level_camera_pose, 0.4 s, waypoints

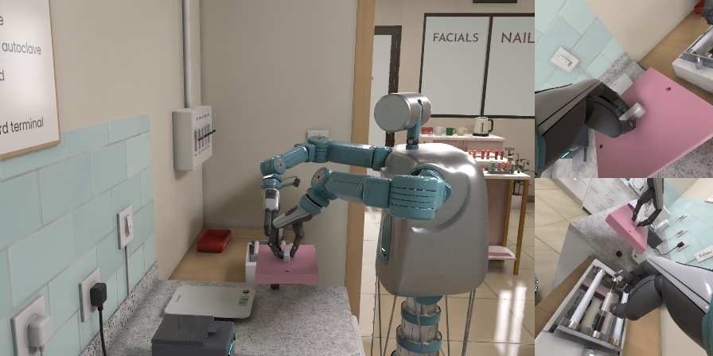R 21 494 1543, 0 100 0, -15 0 -99, 34, tips 15 22 124, 21 71 125, 4 71 125. L 56 459 1245, 0 100 0, 100 0 -6, 12, tips 16 -33 124, 21 -59 125, 4 -60 125. Base. Camera 1508, 0 20 98, 100 -1 0
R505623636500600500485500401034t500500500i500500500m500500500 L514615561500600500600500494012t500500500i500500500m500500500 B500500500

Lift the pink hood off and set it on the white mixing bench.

R505623636500600499436500423034 L517618542500600499600499493000t501492498i500506498m500503499
